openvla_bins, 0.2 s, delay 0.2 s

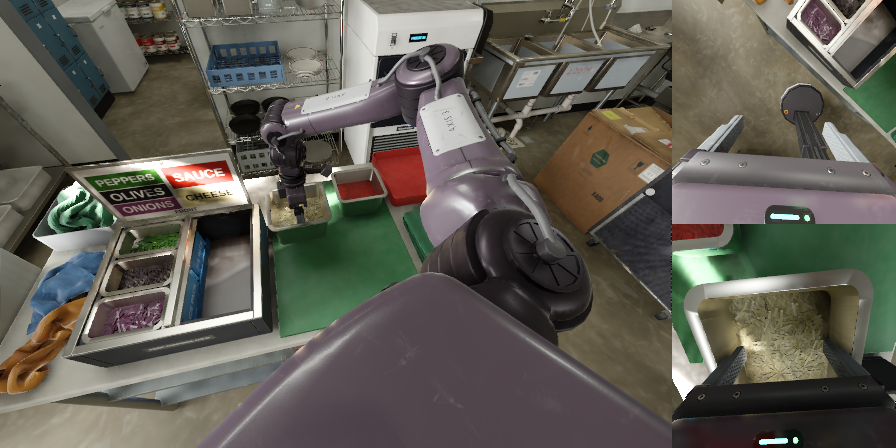R -109 -38 745, 0 62 79, 23 77 -60, 106. L -398 158 122, 0 62 79, 68 -57 45, 110. Base. Head -47 52. Camera 730, 0 -62 -79

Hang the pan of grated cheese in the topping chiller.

108 141 104 128 130 129 255 128 128 128 128 128 128 255 128 128 128 128 128
